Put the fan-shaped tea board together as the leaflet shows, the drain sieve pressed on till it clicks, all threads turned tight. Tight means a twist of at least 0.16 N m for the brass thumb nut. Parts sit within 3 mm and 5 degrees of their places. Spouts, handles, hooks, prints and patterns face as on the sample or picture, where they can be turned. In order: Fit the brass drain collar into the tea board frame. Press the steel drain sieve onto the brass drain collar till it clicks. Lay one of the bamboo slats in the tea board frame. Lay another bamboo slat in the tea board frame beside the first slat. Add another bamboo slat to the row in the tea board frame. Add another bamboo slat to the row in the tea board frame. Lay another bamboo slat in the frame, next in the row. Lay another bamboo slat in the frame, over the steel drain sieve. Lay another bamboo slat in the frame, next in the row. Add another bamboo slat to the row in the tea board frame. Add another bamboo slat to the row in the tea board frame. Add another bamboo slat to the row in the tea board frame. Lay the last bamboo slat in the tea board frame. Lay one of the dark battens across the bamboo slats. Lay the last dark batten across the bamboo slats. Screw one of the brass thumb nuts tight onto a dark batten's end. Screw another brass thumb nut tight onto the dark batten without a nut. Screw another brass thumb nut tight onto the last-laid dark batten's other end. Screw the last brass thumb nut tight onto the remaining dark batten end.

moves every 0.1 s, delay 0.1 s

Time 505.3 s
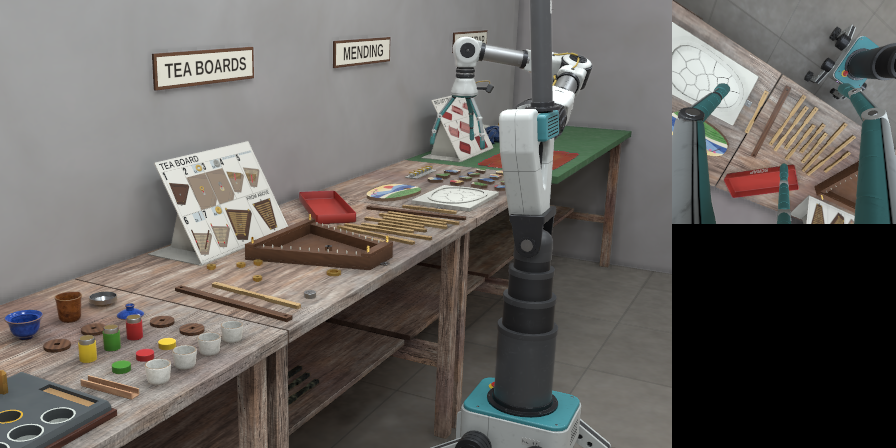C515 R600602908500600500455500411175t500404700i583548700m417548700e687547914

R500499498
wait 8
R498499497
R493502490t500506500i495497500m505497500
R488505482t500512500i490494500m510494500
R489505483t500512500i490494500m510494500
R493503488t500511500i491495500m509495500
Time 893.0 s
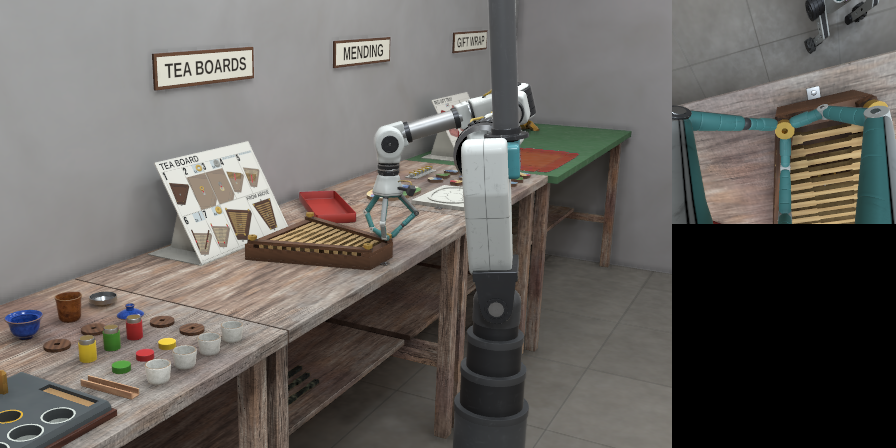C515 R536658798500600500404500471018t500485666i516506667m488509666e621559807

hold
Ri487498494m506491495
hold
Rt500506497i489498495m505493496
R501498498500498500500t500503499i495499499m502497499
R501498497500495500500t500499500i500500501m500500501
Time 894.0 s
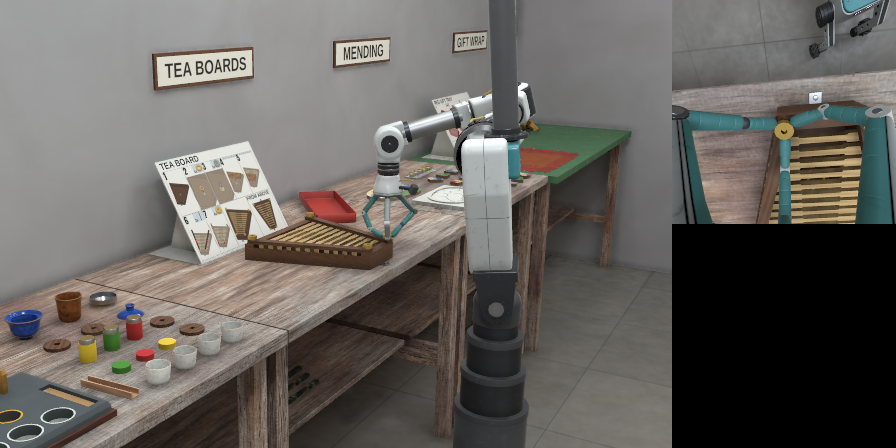C515 R536658798501600500413501451023t500483666i517507667m485510667e621559807

R500498498500436500500t500496501i503503500m495503500
R500498499500435500500m495502501e502502500
R500498499500435500500t500498501i500502500m498500501
R501498499500435500500i500502500
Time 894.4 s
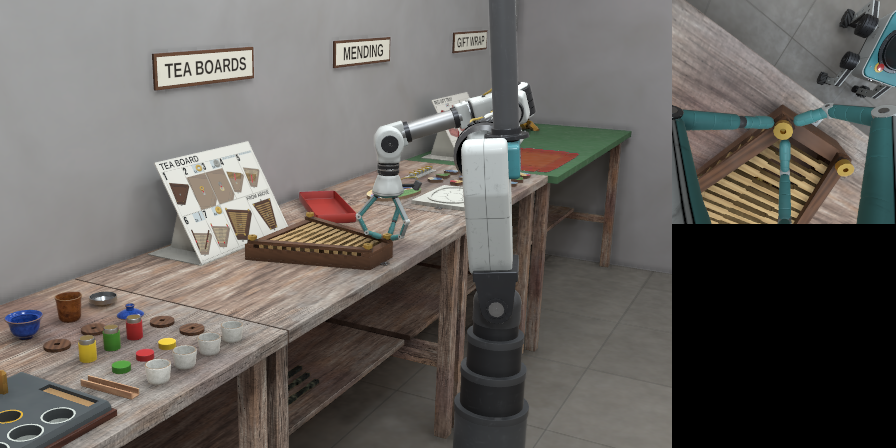C515 R536658797501600500468500405032t500478666i520510667m481512667e620559807

R501499499500435500500t500499501m500499500
R501498499500435500500
R500498499500435500500e502502500
R500498499500435500500
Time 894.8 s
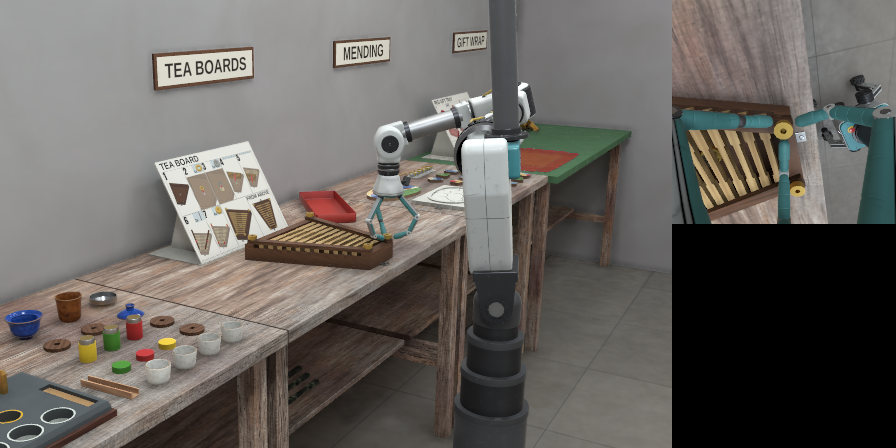C515 R536657798500600501549500413033t500477667i520512667m480511667e621559807

R500499499500435500500
R501499499500436500500
R501499498500452500500
R501498498500472500500
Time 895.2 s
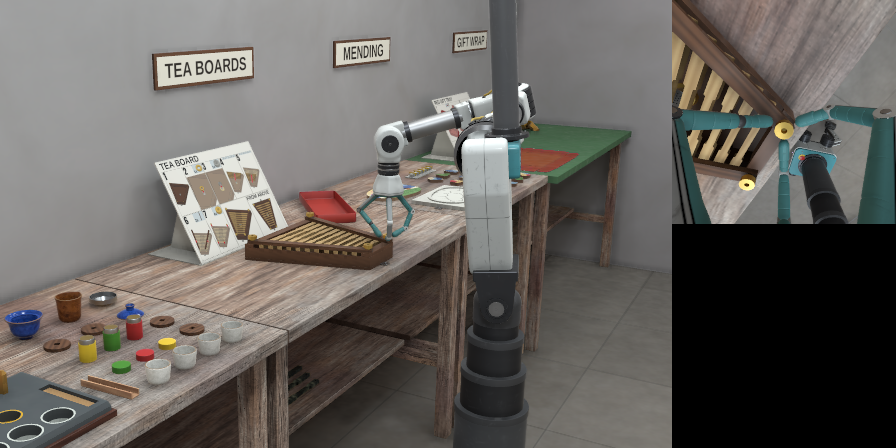C515 R536657798500600501595500469033t500477667i520512667m480511667e621559807

hold
hold
hold
hold
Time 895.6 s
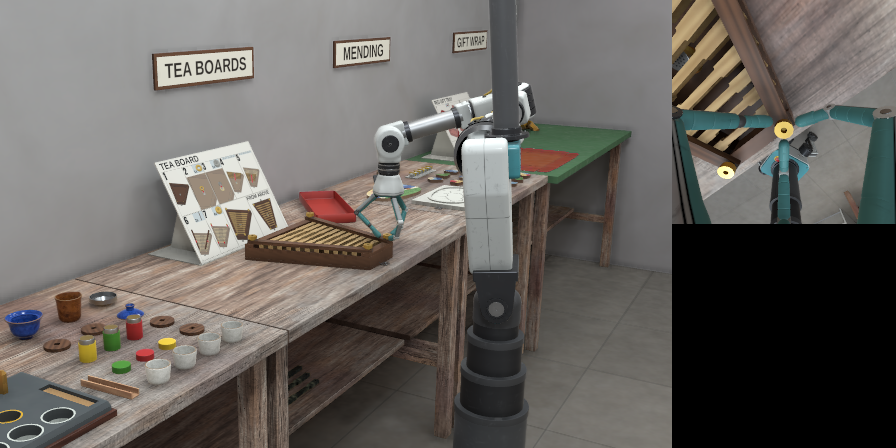C515 R536657797500600501599500485033t500477667i520512667m480511667e621559807

R500499499500501500500t500504500i496498500m504498500
R500499499500502500500t500505500
R500499499500504500500t500505500i496498500m504498500
R500499499500506500500t500505500i496498500m504498500
R501499499500511500500t500501500i500500501m500499500
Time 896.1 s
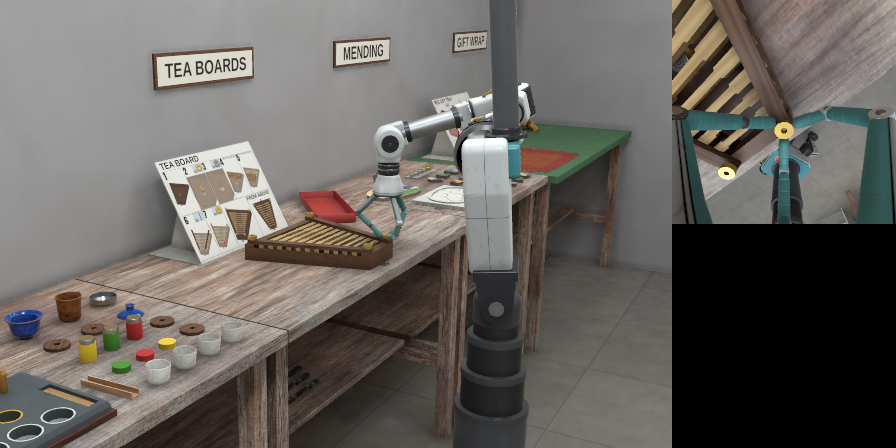C515 R536657797500600500599500483024t500482667i516510667m484509667e621559807

R501499499500517500500t500504498i496497498m505497498
R501499499500521500500t500509494i489494493m511493493
R501499498500523500500t500512493i486493492m514492492
R501498498500524500500e502503500
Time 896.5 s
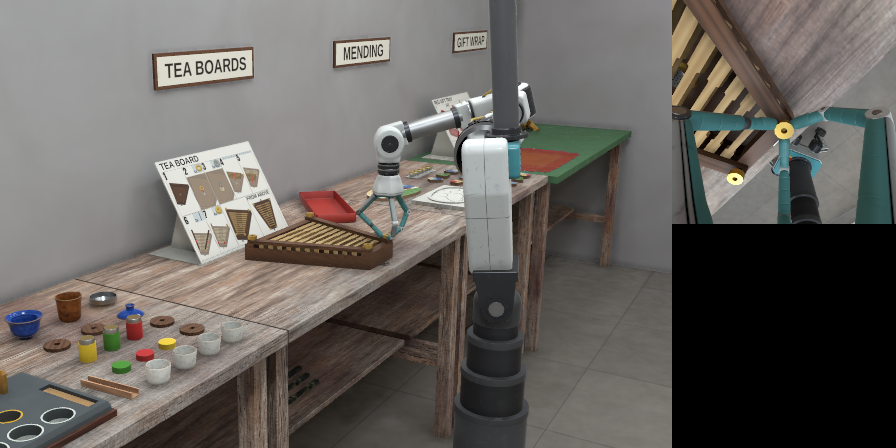C515 R536658797500600500593500464019t500484666i515508666m487508666e620559807

R502498498501525500500t500511493i486493492m512492492
R502498498501525500500t500510494i486495493m510491493
R503498497500524500500i486496493m508491494
R502497497500524501500
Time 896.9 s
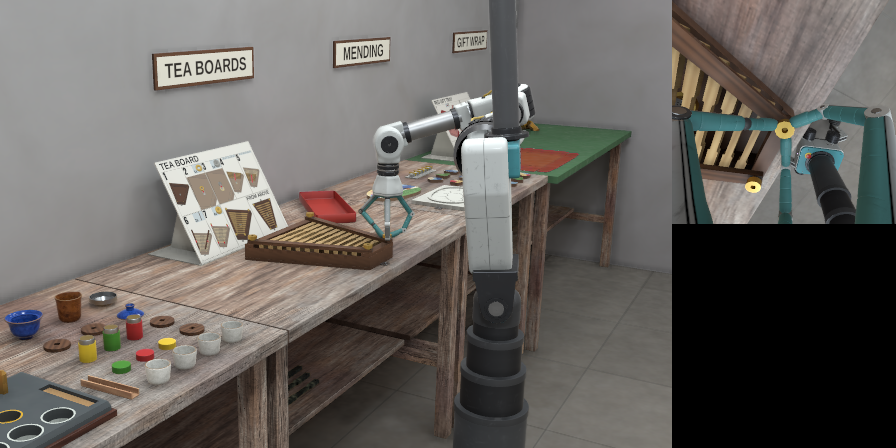C515 R536658797501600501582500442018t500484666i516506666m490509666e620560807

R502497498500524501500t500510495i485498494m506491495
R502497498500520501500
R502498498500515500500
R502498497500511500500i484499493m506490494
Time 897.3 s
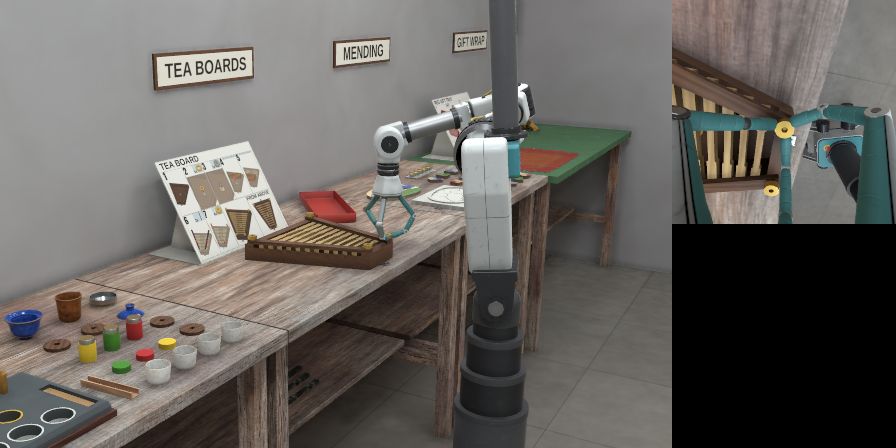C515 R536658797500600500564500423018t500484666i516505666m490509666e621559807

R502498497500509500500
R501498496500509500500i486501494m506489495
R501498496500509500500m505489495
R501498496501514500500t500509495i486502494
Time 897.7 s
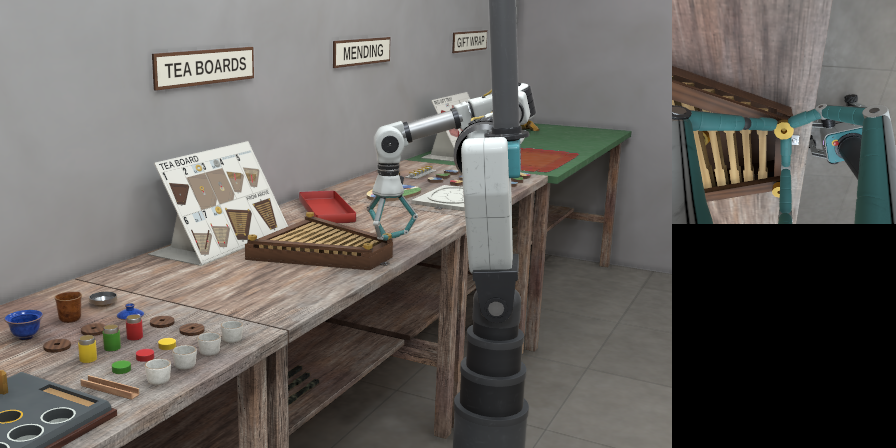C515 R536658797500600500555500416018t500484666i515504666m489510666e621559807

R501498496501518500500i486503494m505488494
R500498496501517500500
R500498496500514500500i486504494m504487494
R500497496500511500500
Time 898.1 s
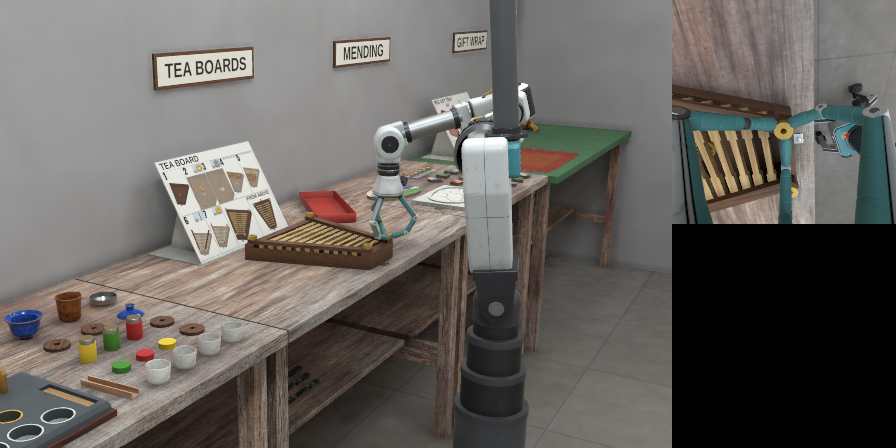C515 R536658797500600501540500408018t500484666i515504666m489510666e621559807

R500497496500509500500
R500497496500509500500t500510495i484505494m504486495
R500497496501509500500
R500497496501509501500
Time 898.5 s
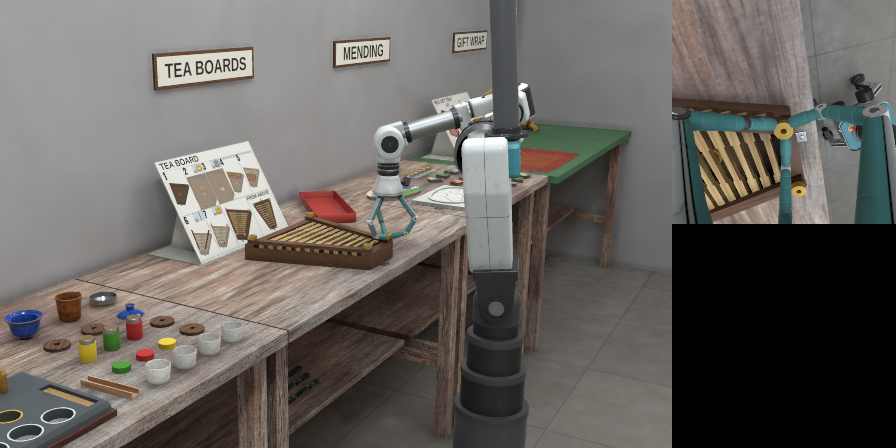C515 R536658797501600500530500405018t500484666i515504666m489509666e620559807

R500497496501509501500
R500498496500509500500
R499498496500509500500
R499498496500509500500
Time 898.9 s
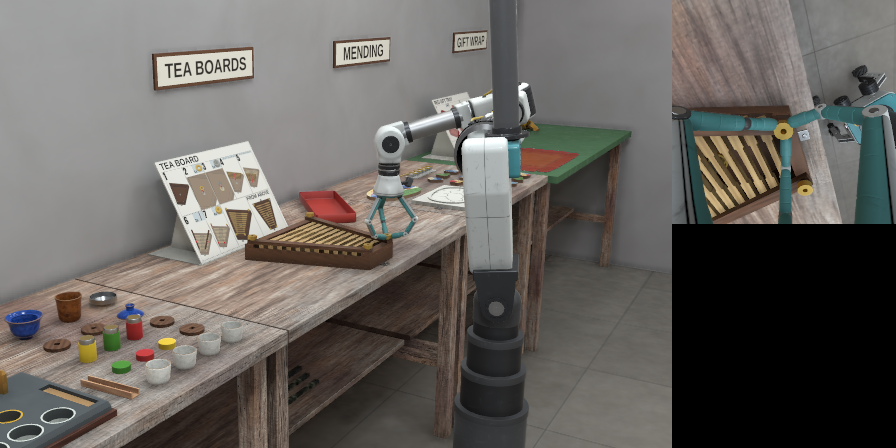C515 R536658798500600500521500402018t500484666i515503666m489510666e621559807

R501498498500500500500t500509495i485506494
hold
hold
R500498498
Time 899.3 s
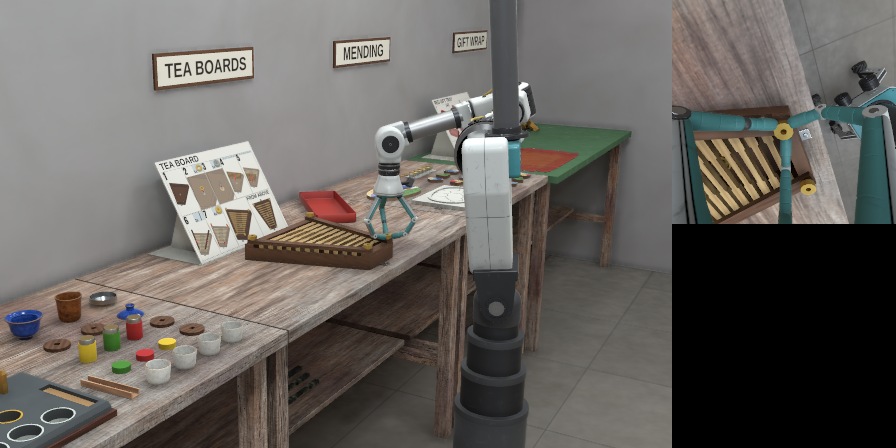C515 R536658798500600500519500402018t500485666i514504666m488510666e621558807

hold
Rm505485493
R500498498501504500500
R500498498501510500500
R500498498500516500500i484505494m506484494
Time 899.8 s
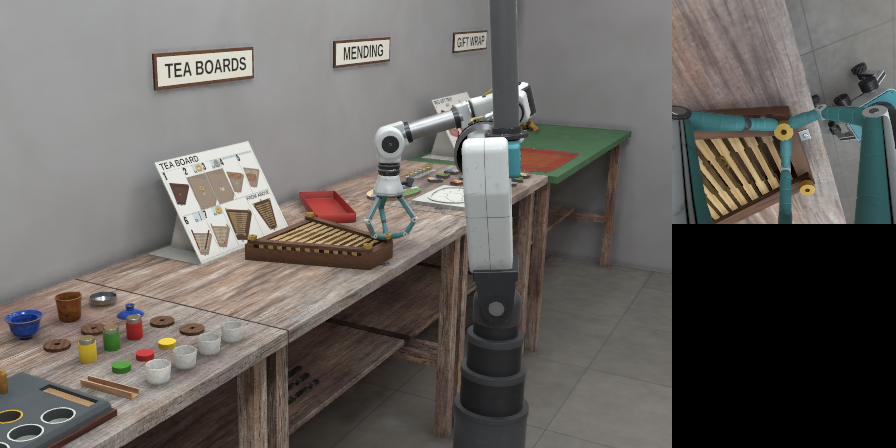C515 R536658798500600500517500402018t500485666i514504666m488510666e621558807

R500498498500521500500
R500498498500524500500
R500498498501525500500
R500498498501525500500
